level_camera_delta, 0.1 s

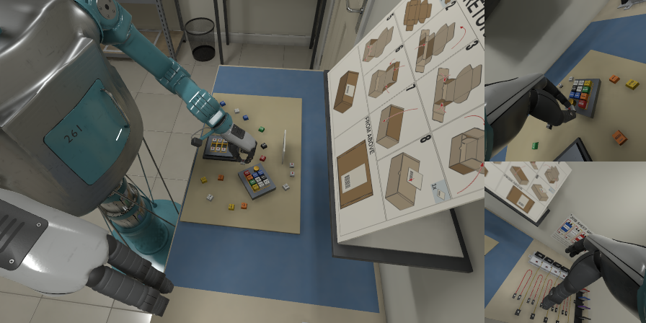R -142 289 69, 0 100 0, 95 0 -32, 96, tips 15 -12 123, 21 106 124, 4 106 125. L -19 735 506, 1 100 -1, -97 1 23, 2, tips 15 -34 124, 16 -57 126, 6 -44 64. Base. Camera 818, -3 83 56, 100 3 0

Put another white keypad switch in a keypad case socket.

R500500500500500500500 L463507556501491501498t501492498i501509497m500499499 B500500500
